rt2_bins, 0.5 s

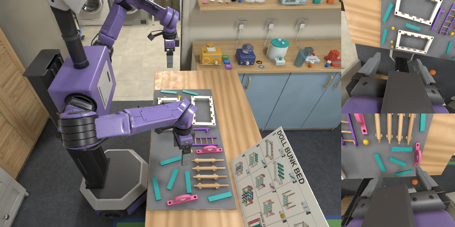R 471 -313 182, -3 -15 -99, 26 -96 14, 94. L 432 154 318, 0 0 -100, 0 -100 0, 94. Base. Camera 433 -802 926, 0 69 -72, 100 -1 -1

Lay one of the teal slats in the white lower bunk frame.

0 111 156 146 146 129 122 0 128 128 128 128 128 128 0 128 128 128
